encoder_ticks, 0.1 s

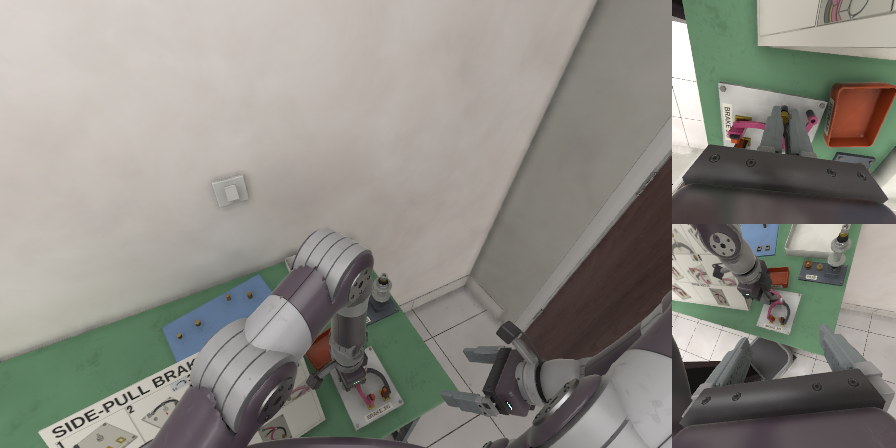R joints 53 11 26 139 65 43 12, 266 -234 255, 36 55 -75, 79 -61 -8, 94. L joints -38 61 6 111 3 3 -29, 332 -21 45, -1 0 -100, 90 44 -1, 11. Torso joints 806. Base. Camera 24 -1 885, 72 1 -70, 1 -100 0
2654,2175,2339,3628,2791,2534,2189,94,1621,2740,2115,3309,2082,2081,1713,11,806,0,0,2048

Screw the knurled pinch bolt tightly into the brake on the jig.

2654,2176,2339,3628,2791,2534,2189,94,1620,2740,2114,3308,2082,2082,1714,0,806,0,0,2048
